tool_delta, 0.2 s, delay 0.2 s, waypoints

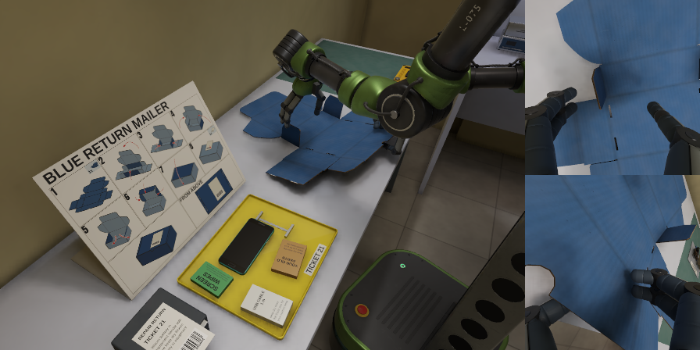R 366 628 893, -38 79 49, -15 -57 81, 44, tips 0 -31 130, 12 30 130, -12 30 131. L 123 565 908, -7 99 10, 86 0 51, 99, tips 0 58 146, 12 -57 147, -12 -57 147. Base. Camera 667, 1 66 75, 100 -1 0

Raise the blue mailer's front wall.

R500500500500500500499t500500500i500501500m500500500 L441516553503487467501t500500500i500500500m500500500 B500500500
